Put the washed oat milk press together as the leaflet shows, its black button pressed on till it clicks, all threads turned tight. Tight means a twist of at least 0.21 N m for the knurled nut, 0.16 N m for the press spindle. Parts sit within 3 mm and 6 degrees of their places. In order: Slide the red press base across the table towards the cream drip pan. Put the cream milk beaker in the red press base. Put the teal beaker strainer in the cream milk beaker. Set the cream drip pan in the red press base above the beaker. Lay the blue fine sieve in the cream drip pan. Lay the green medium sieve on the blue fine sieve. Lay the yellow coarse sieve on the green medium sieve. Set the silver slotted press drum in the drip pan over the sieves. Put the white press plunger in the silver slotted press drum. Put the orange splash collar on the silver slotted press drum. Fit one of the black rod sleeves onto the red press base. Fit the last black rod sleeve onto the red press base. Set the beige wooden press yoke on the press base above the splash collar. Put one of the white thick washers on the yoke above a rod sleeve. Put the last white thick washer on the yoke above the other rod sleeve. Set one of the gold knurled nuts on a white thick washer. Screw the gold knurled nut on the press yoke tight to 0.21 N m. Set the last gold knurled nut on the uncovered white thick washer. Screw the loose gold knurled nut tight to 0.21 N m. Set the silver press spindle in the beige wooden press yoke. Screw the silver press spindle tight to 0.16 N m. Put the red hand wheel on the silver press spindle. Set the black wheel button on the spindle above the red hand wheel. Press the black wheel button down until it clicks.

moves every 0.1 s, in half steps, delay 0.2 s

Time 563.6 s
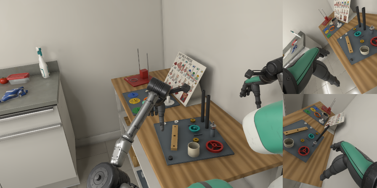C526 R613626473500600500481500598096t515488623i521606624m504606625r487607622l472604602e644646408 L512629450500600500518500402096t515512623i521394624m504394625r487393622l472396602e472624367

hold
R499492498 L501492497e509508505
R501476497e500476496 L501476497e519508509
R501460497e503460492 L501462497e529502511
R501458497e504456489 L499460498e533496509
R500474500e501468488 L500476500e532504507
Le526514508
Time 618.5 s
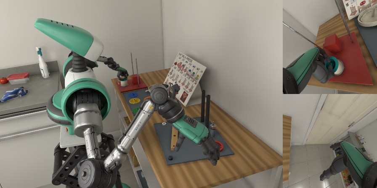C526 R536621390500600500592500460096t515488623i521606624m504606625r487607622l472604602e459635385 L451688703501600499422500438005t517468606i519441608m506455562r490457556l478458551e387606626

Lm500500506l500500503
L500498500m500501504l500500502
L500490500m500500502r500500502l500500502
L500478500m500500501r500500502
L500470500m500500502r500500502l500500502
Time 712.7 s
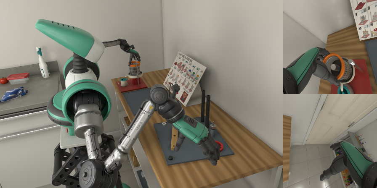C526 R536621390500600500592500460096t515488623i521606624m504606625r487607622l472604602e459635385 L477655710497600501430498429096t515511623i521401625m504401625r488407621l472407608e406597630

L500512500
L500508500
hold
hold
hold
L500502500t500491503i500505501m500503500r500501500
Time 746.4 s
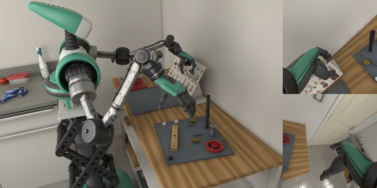C526 R526603427500600500592500460096t515488623i521606624m504606625r487607622l472604602e454622427 L565632581500600500400499491036t515479625i524427626m506428625r490460566l478461560e466607611

L506500493
L501498502500500500500
hold
hold
hold
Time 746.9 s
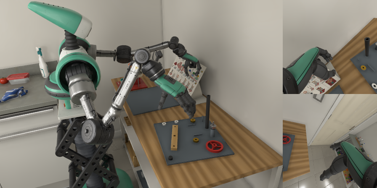C526 R526603427500600500592500460096t515488623i521606624m504606625r487607622l472604602e454622427 L570632574500600500400500492036t515479625i524427626m506428625r490460566l478461560e468603604

B500495500
B500486499
B500474499
B501464499
B501456498
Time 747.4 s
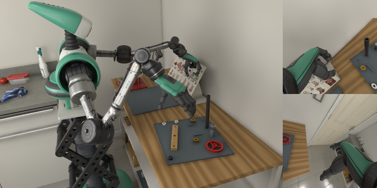C526 R527603426500600499592500460096t515488623i521606624m504606625r487607622l472604602e455622425 L570632573500600499400500492036t515479625i524427626m506428625r490460566l478461560e469602602

B501452498
B500450498
B500450498
B500453498
B501459498
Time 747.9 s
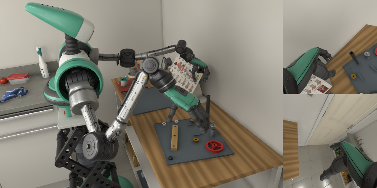C526 R533604403500600500591500459096t515488623i521606624m504606625r487607622l472604602e460622403 L577633550500600500400500493036t515479625i524427626m506428625r490460566l478461560e476603581

B501468498
B500478499
B500489500
hold
L495498509
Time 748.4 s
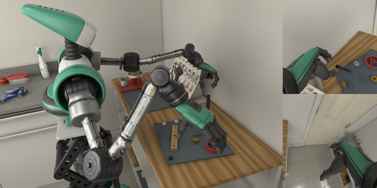C526 R538604382500600500591501459096t515488623i521606624m504606625r487607622l472604602e465622385 L583633529500600500400500493036t515479625i524427626m506428625r490460566l478461560e482602562

hold
hold
hold
hold
hold
